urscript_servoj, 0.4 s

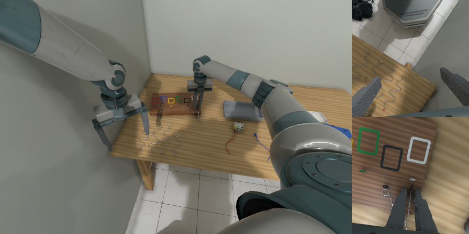R joints 61 52 -60 69 72 -90 -141, 666 -524 30, 0 0 -100, -45 -89 0, 16. L joints 133 -14 -141 100 148 -39 62, 515 -85 181, 0 0 -100, 0 100 0, 128. Torso joints 731. Camera 126 -46 639, 61 -37 -70, -52 -85 0
servoj([1.0715, 0.9150, -1.0501, 1.2013, 1.2546, -1.5642, -2.4612]) # right
rq_move(223) # right
servoj([2.3215, -0.2478, -2.4684, 1.7465, 2.5906, -0.6725, 1.0888]) # left
rq_move(0) # left
set_torso([0.731])

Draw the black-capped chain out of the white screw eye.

servoj([1.0684, 0.9193, -1.0496, 1.2134, 1.2510, -1.5596, -2.4535]) # right
rq_move(255) # right
